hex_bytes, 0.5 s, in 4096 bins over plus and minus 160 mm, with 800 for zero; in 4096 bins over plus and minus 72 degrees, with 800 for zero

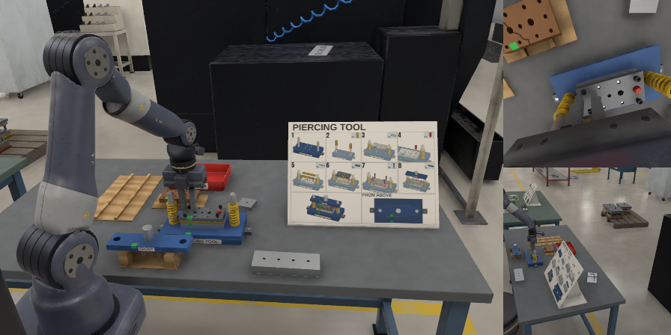R -203 572 957, 0 100 0, 99 0 -11, 16. Base. Camera 650, -2 43 90, 100 4 0

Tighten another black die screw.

90A7AC803800800800DF97FE8047FF
